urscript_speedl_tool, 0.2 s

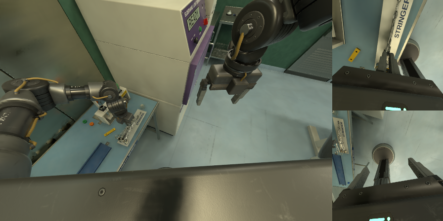R 167 286 229, 0 100 0, 100 0 6, 110. L -248 650 329, 0 100 0, 93 0 -36, 8. Camera 1622, 0 83 55, 100 0 0

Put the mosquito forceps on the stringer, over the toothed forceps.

speedl(in_tool([0.000, 0.000, 0.000, 0.00, 0.00, 0.00]), a=5) # right
rq_move(0) # right
speedl(in_tool([0.004, 0.000, 0.009, 0.01, 0.02, -0.04]), a=5) # left
rq_move(255) # left
